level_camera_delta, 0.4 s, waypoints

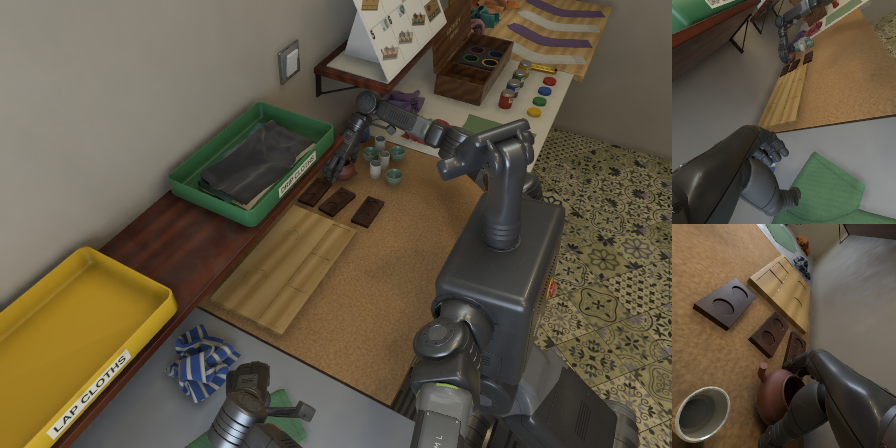R 20 1017 1228, -13 99 10, -61 0 -80, 96, tips 15 -10 124, 21 101 126, 4 104 125, -12 104 122, -28 102 103. L -145 923 425, -1 99 10, 8 10 -99, 46, tips 15 -16 124, 21 -77 125, 4 -78 125, -13 -78 122, -28 -80 109. Base. Camera 1047, 0 72 70, 100 0 0

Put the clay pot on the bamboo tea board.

R501499500500500500496t500506501i500501500m500499500r500498500l500499501 L501500499500499500501t500500500i500500500m500500500r500500500l500500500 B500500500
